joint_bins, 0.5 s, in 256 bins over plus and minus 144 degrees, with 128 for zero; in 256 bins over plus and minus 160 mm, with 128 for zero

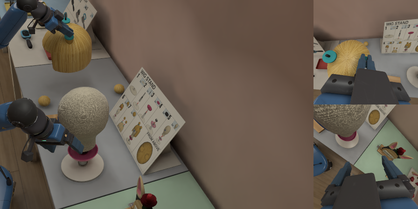R joints 32 18 106 28 -105 -88, 551 -391 1050, 47 23 -85, 84 -42 35, 94. L joints -16 12 132 -29 -101 2, 553 193 1163, 69 30 -66, 16 -95 -26, 7. Torso joints 759. Base. Camera 582 -1152 1826, 24 76 -60, 97 -19 15

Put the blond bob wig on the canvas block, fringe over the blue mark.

128 128 128 128 128 128 254 117 140 119 122 126 127 0 128 128 128 128
